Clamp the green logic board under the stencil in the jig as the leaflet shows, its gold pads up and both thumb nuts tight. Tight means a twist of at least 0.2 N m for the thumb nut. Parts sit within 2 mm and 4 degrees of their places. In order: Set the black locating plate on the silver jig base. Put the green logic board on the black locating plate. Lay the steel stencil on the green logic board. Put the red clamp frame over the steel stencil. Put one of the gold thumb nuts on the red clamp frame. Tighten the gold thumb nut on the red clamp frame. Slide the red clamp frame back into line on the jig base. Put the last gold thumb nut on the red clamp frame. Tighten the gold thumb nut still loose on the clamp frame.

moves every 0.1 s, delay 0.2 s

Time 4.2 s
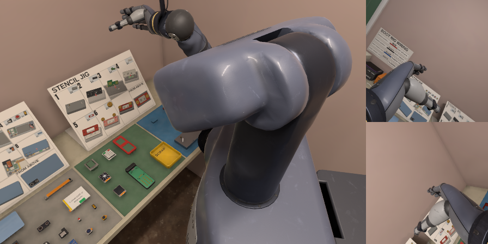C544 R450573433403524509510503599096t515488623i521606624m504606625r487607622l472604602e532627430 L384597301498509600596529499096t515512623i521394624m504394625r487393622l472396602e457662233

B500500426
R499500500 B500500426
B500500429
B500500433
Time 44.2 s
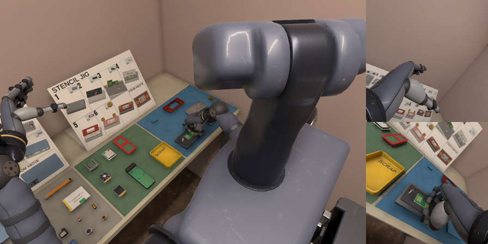C544 R508702438499600501423498564007t518531607i518561608m506545565r490542557l478541552e573676361 L409597375549509587582529450096t515512623i521394624m504394625r487393622l472396602e436662280

Re503499501
R500500500500501500500
hold
hold
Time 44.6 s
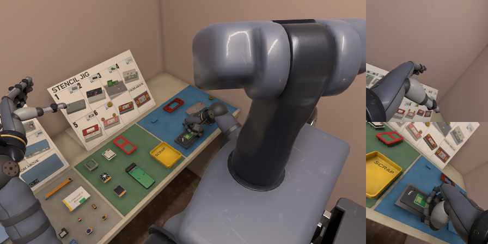C544 R508702437499600501427498568007t517531607i518561608m506545565r490542557l478541552e573676361 L409597375549509587582529450096t515512623i521394624m504394625r487393622l472396602e436662280

Rt500501499i500497499
Rt501500500i500499500
Rt500498500i500502500
Rt500497500i500503500
Rt499495500i499506500
Rt500495501i499506500m500499504r500500503l500499502
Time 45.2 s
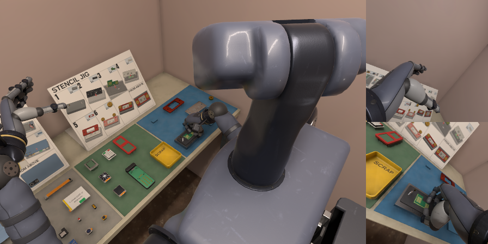C544 R508702437499600501427498569008t517530607i518561608m506545565r490542557l478541552e573676360 L409597375549509587582529450096t515512623i521394624m504394625r487393622l472396602e436662280

Rt500497500i499505500m500500506r500500504l501497503
Rm500500506r500499503l500498505
R500500500m500499505r500500502
Rr500500502l500501503
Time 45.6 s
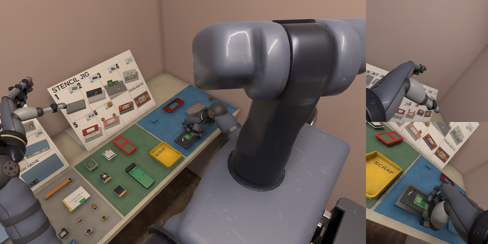C544 R508702437499600501427498569016t517525607i517568608m506544569r490542560l479539554e573676361 L409597375549509587582529450096t515512623i521394624m504394625r487393622l472396602e436662280

Rm500500502r500500502l501500502
Rt500501500m500500501r500500502l501500502
Rr500500502
R500497500
R500491500r500499501
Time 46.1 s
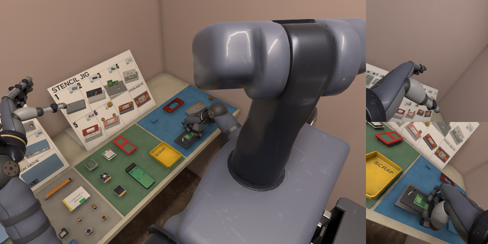C544 R508702437499600501427498569016t517526607i517568608m506543574r490542564l479539559e573676361 L409597375549509587582529450096t515512623i521394624m504394625r487393622l472396602e436662280

R500483501r500499501
R501476504
R502476515r500499501
R504483530
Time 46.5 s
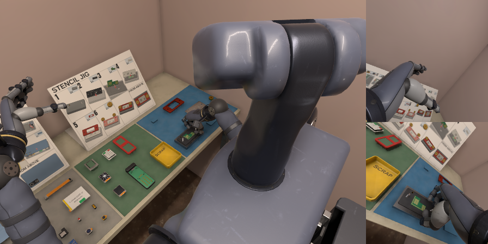C544 R508697438499600501427498569015t517526607i517569608m506543574r490541565l479539559e572676362 L409597375549509587582529450096t515512623i521394624m504394625r487393622l472396602e436662280

R506491540
R506496545499501500500
R506499545
R506500545
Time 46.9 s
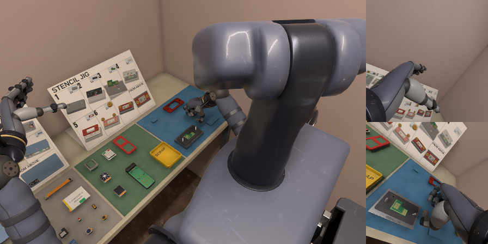C544 R510690452499600501428499569015t517526607i517569608m506543574r490540566l479539559e571673374 L409597375549509587582529450096t515512623i521394624m504394625r487393622l472396602e436662280

R506499544501501499500
R506499544
R505500539
R504500529500500500500
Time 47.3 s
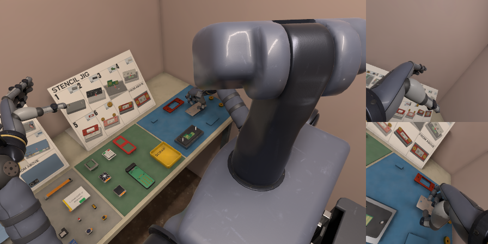C544 R512690469500600500428500570015t517526607i517569608m506543574r490540566l479539559e568668389 L409597375549509587582529450096t515512623i521394624m504394625r487393622l472396602e436662280

R502500517
R501499509
R500500504
R500500501
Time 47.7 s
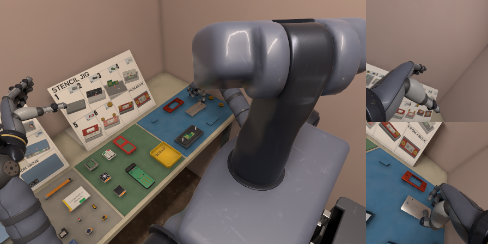C544 R514691483500600500428500570015t517526607i517569608m506543574r490540566l479539559e565662398 L409597375549509587582529450096t515512623i521394624m504394625r487393622l472396602e436662280

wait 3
Rt501497504i499503506
Rt501488513i498515514
Rt500474517i498528516
Rt498468511i499531508
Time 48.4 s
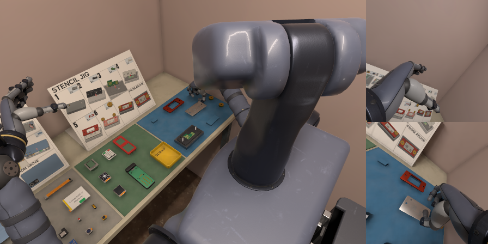C544 R514690484500600500428500570016t517526608i517570610m506543574r490540566l479539559e565662399 L409597375549509587582529450096t515512623i521394624m504394625r487393622l472396602e436662280

Rt499476503
Rt498488499i501508498
Rt499494499
hold
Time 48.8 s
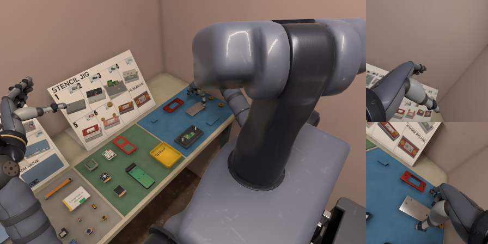C544 R514690484500600500428500570065t516493624i515604624m506543574r490540566l479539559e565662399 L409597375549509587582529450096t515512623i521394624m504394625r487393622l472396602e436662280

hold
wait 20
R500503500t500503501i500496501
R500507500t500512502i500484502
R500509500t500513502i500482502
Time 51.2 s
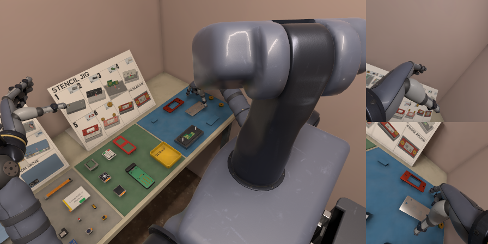C544 R514690484500600500428500570072t515487623i515606623m506543574r490540566l479539559e565662399 L409597375549509587582529450096t515512623i521394624m504394625r487393622l472396602e436662280

R500508500t500512500i500486500
R500508500t500509499i500496500
R501509500
R501514500t500504500i500494500m500500499r500500499
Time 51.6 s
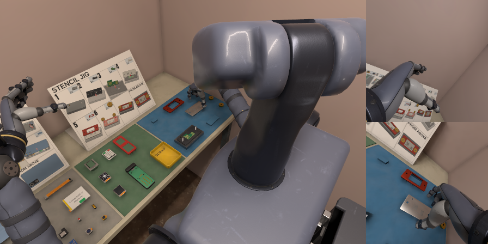C544 R514693484500600500428500570052t515499625i515589626m506543574r490540566l479539559e564662398 L409597375549509587582529450096t515512623i521394624m504394625r487393622l472396602e436662280

R500518500t500503500i500498500m500500501r500500501
R500517500t500505500i500496500m500501500r500500499e495504496
R500511500t500501500i500502500m500500501r500500501
R500506500
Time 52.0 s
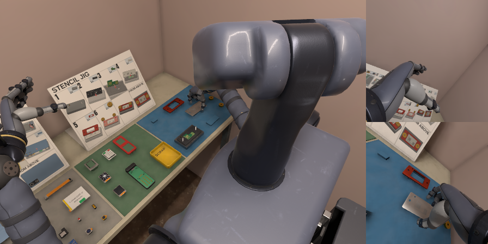C544 R514700484500600500428500570041t516507624i515583625m506543574r490540566l479539559e564663397 L409597375549509587582529450096t515512623i521394624m504394625r487393622l472396602e436662280

R500504500
R500502499
hold
hold
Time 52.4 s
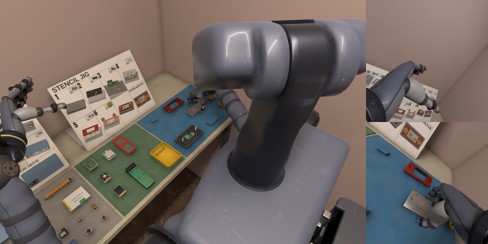C544 R514703484500600500428500570040t516509624i515585625m506543575r490540566l479539559e563664396 L409597375549509587582529450096t515512623i521394624m504394625r487393622l472396602e436662280

Rt500504500i500496500
Rt500506500i500493500
Rt500505500i500495500m500500499r500500499
Rt500509499i501491499m500500497r500500497l500500498
Rt500509499i501492499l501500497
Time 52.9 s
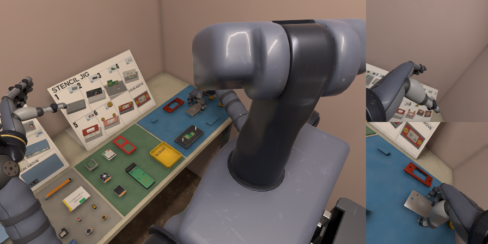C544 R514704484500600500428500570037t516511624i515582625m506543575r490540567l479539559e563664396 L409597375549509587582529450096t515512623i521394624m504394625r487393622l472396602e436662280

Ri500492499m500500497r500500497
Rt500508500i500491500m500500497r500500497l501501497
Rm500500497r500500497
Rt501508499m500500497r500500497l500500498
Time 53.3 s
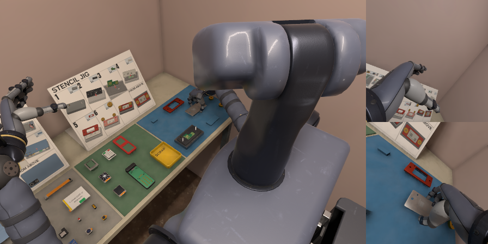C544 R514704484500600500428500570032t515515624i515579625m506543572r490540563l479539557e563664396 L409597375549509587582529450096t515512623i521394624m504394625r487393622l472396602e436662280

Rt501511499i501490499m500500497r500500497l500500498
R500500500t501514498i501486498m500500497l500500498
R500499500t501515498m500500497r500501497l500501498
R500497500t501516498i502484498m500500497
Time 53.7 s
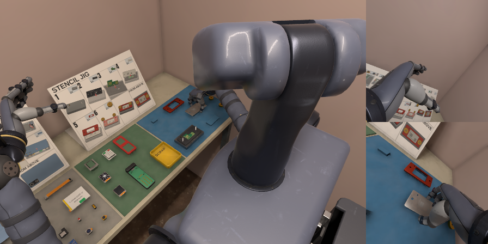C544 R514703484500600500428500570032t515515624i515579626m506544568r490540560l479540554e563664396 L409597375549509587582529450096t515512623i521394624m504394625r487393622l472396602e436662280

R500493500m500501498l500501499
R500484500m500501498r499501499l500501499
R499476497
R497474483500499500500
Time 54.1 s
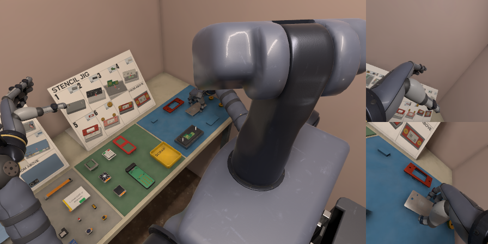C544 R514702484500600500428500570031t515515624i516579626m506544564r490541557l479541552e563664396 L409597375549509587582529450096t515512623i521394624m504394625r487393622l472396602e436662280

R494476467r500502499
R491485456500499500500
R490495450499498500500
R489500448499498500500
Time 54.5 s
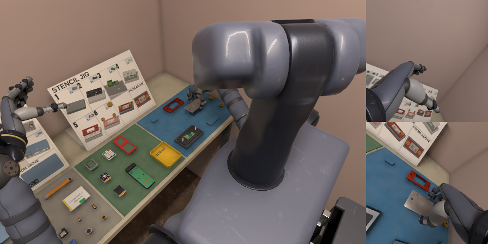C544 R513692477500600501428500569032t515515624i516579626m506545563r490542556l478541551e566665393 L409597375549509586582529450096t515512623i521394624m504394625r487393622l472396602e436662280

R489501448e504515465
R490502448499498500500e503513464
R490503450
R492506461
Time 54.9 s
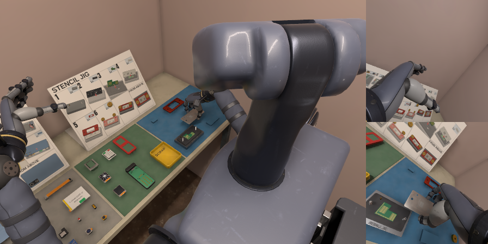C544 R508690454500600501427500568032t515515624i516579626m506545563r490543556l478541551e569672379 L409597375549509586582529450096t515512623i521394624m504394625r487393622l472396602e436662280

R495508475499499500500
R497507487
R499505494
R499502498
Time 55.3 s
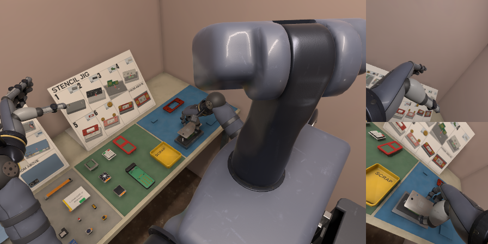C544 R505693437500600500425500566032t515515624i516579626m506545563r490543556l478541551e571675367 L409597375549509587582529450096t515512623i521394624m504394625r487393622l472396602e436662280

hold
hold
hold
hold
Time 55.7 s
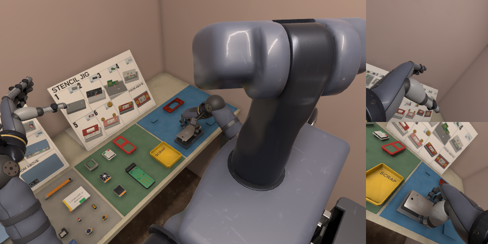C544 R505694435500600500425500566032t515515624i516579626m506545563r490543556l478541551e571676365 L409597375549509587582529450096t515512623i521394624m504394625r487393622l472396602e436662280

R501500500
R501501500500501500500
Rt502516498i500485498
R500502500
R500502500
R500502500
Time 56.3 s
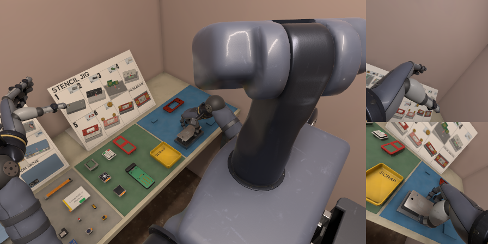C544 R505694435500600500426500567032t516515624i515579626m506545563r490543556l478541551e571676365 L409597375549509587582529450096t515512623i521394624m504394625r487393622l472396602e436662280

R500502500
R500502500
hold
hold
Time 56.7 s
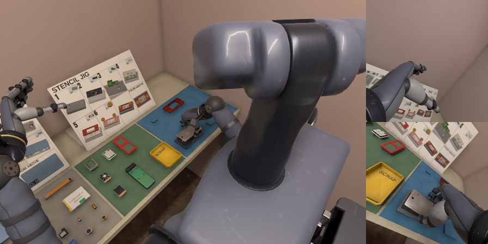C544 R505695435500600500426500567032t516515625i514579626m506545563r490543556l478541551e571676365 L409597375549509587582529450096t515512623i521394624m504394625r487393622l472396602e436662280

hold
R500498499
R500496499t499515498
R501497499500497501500
R501498499500495501500
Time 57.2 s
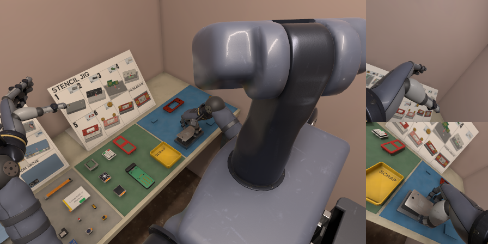C544 R505695435500600500426500567032t516515625i514579626m506545563r490543556l478541551e571676364 L409597375549509587582529450096t515512623i521394624m504394625r487393622l472396602e436662280

R501500500500497500500
hold
R500501500
R500501499
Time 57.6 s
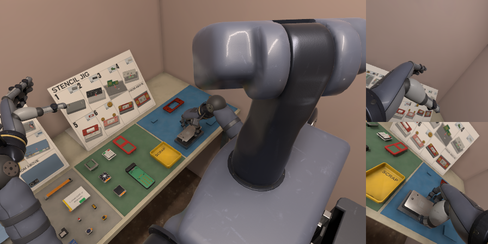C544 R505694435499600500423500563032t515515625i514579626m506545563r490543556l478541551e573675365 L409597375549509587582529450096t515512623i521394624m504394625r487393622l472396602e436662280

R500502499
R500502500
hold
hold
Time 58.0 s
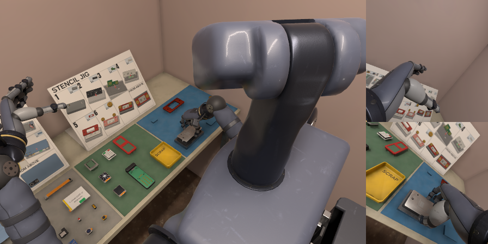C544 R505695435500600500423500563032t515515625i514579626m506545563r490543556l478541551e573675365 L409597375549509587582529450096t515512623i521394624m504394625r487393622l472396602e436662280

hold
R500498500
R500496500
R500497500500501500500
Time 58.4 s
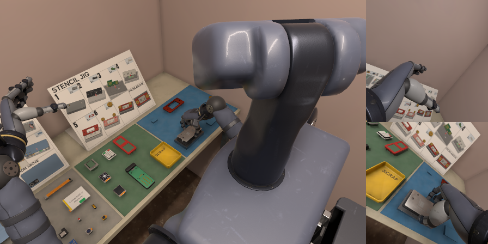C544 R505696435500600499423500563032t515515625i514579626m506545563r490543556l478541551e573675365 L409597375549509587582529450096t515512623i521394624m504394625r487393622l472396602e436662280

R499498500500502500500
R499499500
R500501500
R500502500
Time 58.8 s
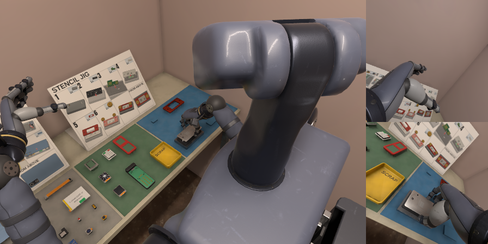C544 R505694435500600499424500565032t515515625i514579626m506545563r490543556l478541551e572676365 L409597375549509587582529450096t515512623i521394624m504394625r487393622l472396602e436662280

R500502500
hold
R500502500i502484498
hold
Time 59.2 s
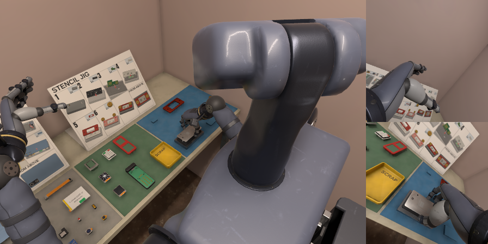C544 R505695435500600500424500565032t515515625i514579626m506545563r490543556l478541551e572676365 L409597375549509587582529450096t515512623i521394624m504394625r487393622l472396602e436662280

hold
hold
R500501500
R500502499
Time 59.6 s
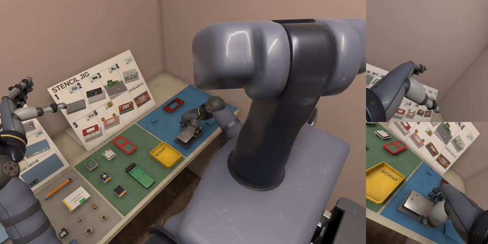C544 R505696435500600500424500565032t515515625i514579626m506545563r490543556l478541551e572676365 L409597375549509587582529450096t515512623i521394624m504394625r487393622l472396602e436662280

R500504499500501500500
R500504500499501500500
R500504500
R500504500500501501500
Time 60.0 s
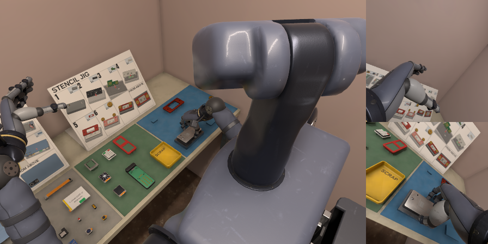C544 R505697435500600499424500565032t515515625i514579626m506545563r490543556l478541551e572676364 L409597375549509587582529450096t515512623i521394624m504394625r487393622l472396602e436662280

R500503500
R500502500
hold
hold
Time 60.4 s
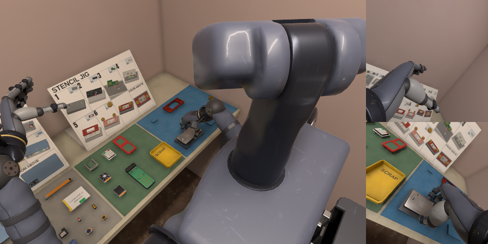C544 R505699435499600499425500566032t515515625i514579626m506545563r490543556l478541551e572676363 L409597375549509587582529450096t515512623i521394624m504394625r487393622l472396602e436662280

hold
Rt500508499i501492499
Rt501500500i500500501
Rt500498500i500502500
Rt500497500i500502500
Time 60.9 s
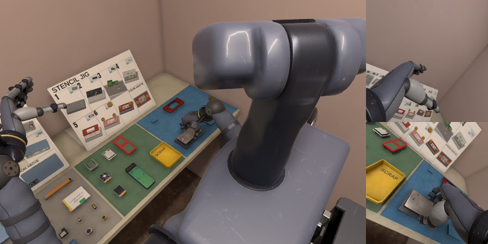C544 R505699435499600499425500566032t515515625i515579626m506545563r490543556l478541551e572676363 L409597375549509587582529450096t515512623i521394624m504394625r487393622l472396602e436662280

Rt500497500i500503499
Rt500495500i500505500m500499503r500499502l500499501
Ri500503500m500499506r500500504l501497503
Rt500498500m500500506r500499504l500498505
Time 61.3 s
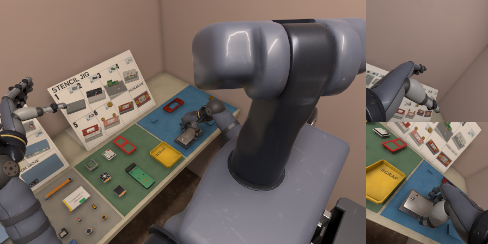C544 R505699435499600499425500566036t515512625i514582626m506545563r490543556l478541551e572676363 L409597375549509587582529450096t515512623i521394624m504394625r487393622l472396602e436662280

Rm500500506r500498506l500499503
Rm500500506r500498505l500500502
Rr500499504l501500502
hold
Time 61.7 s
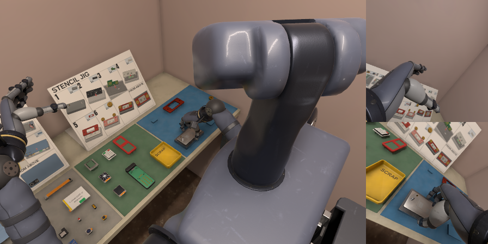C544 R505699435499600499425500566041t515508625i514585626m506544570r490541561l478539555e572676363 L409597375549509587582529450096t515512623i521394624m504394625r487393622l472396602e436662280

Rr500500502l501500502
R500496500l500500502
R500490500
R498484505501500499500
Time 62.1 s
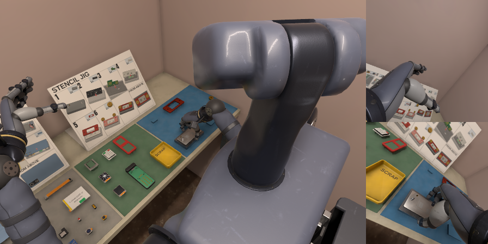C544 R505699435499600499425500566041t515508625i514585626m506544574r490540565l479539557e572676363 L409597375549509587582529450096t515512623i521394624m504394625r487393622l472396602e436662280

R495481514503500497500l500500501
R490484526505500495500t500498500i500503500
R485492538508500492500
R482498545510500491500
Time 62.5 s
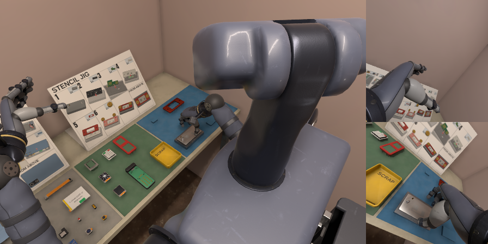C544 R504692438501600501425500566041t515508625i514585626m506544574r490540566l479539559e570675368 L409597375549509587582529450096t515512623i521394624m504394625r487393622l472396602e436662280

R481500547511500491500
R481500547512500491500e475489527
R482500546512500491500e474488525
R482501546512500491500e474486525
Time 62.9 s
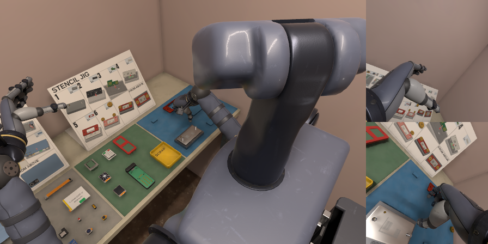C544 R497690457514598514425501566044t515507625i514588626m506544574r490540566l478539559e561671383 L409597375549509587582529450096t515512623i521394624m504394625r487393622l472396602e436662280

R481501547512499490500
R483501541510499492500
R488501530508500495500
R493500518506500497500
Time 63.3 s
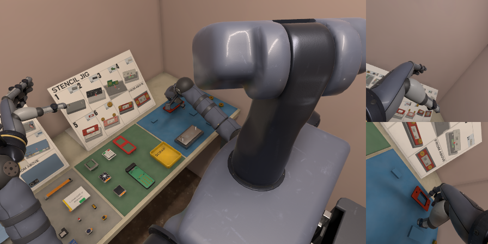C544 R489690479528591531425501566044t515507625i514588626m506544574r490540566l478539559e549665395 L409597375549509587582529450096t515512623i521394624m504394625r487393622l472396602e436662280

R496500509503499498500
R498500504502499499500
R499500501501500500500
hold
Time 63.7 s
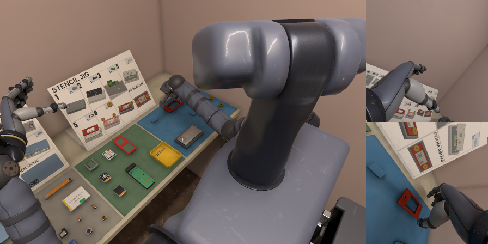C544 R486690489533586538425500566044t515507625i514588626m506544574r490540566l478539559e543660400 L409597375549509587582529450096t515512623i521394624m504394625r487393622l472396602e436662280

hold
hold
R500519500
R500536500
R500531499
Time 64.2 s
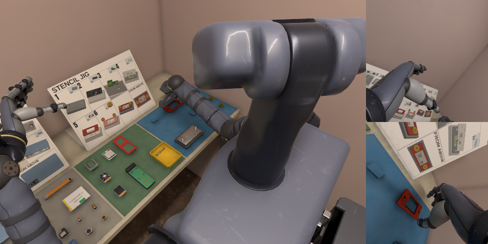C544 R485690489534586539425500566044t515507625i514588626m506544574r490540566l478539559e543660400 L409597375549509587582529450096t515512623i521394624m504394625r487393622l472396602e436662280

R500516500
R500507500
R500503499
hold
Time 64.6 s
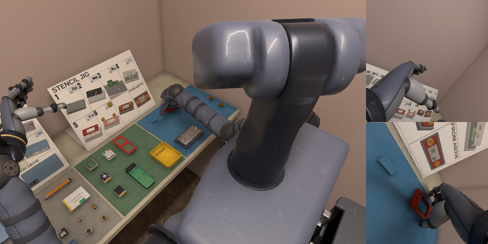C544 R485702489534586538425500566044t515507625i514588626m506544574r490540566l478539559e543662398 L409597375549509587582529450096t515512623i521394624m504394625r487393622l472396602e436662280

hold
Rt500503500i500498500
Rt500511500i500490500
Rt500510500
Rt501499500i501501500
